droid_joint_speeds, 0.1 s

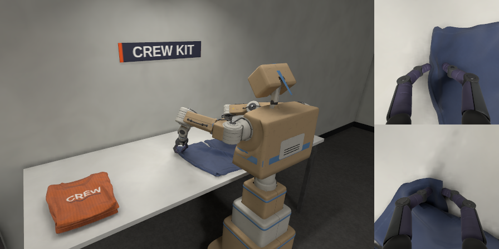R joints 88 -14 -145 21 -64 32 -76, 558 -210 816, 15 -23 -96, -83 -56 0, 18, tips 0 -17 146, 0 18 146. L joints 96 20 -127 69 -39 0 -137, 582 234 817, 40 -9 -91, -20 -98 1, 22, tips 0 19 146, 0 -19 147. Torso joints 471. Base. Camera -703 1012 1633, 78 -51 -37, -55 -84 1

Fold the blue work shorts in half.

[0.03, 0.04, 0.24, 0.03, -0.14, -0.19, -0.13, 0.92, 0.000, 0.011, 0.000, 0.000, -0.012, 0.000, 0.00, -0.01, 0.01, 0.03, -0.01, -0.02, 0.02, 0.90, 0.000, -0.014, -0.001, 0.000, 0.011, 0.000, 0.000, 0.000, 0.000, 0.00]
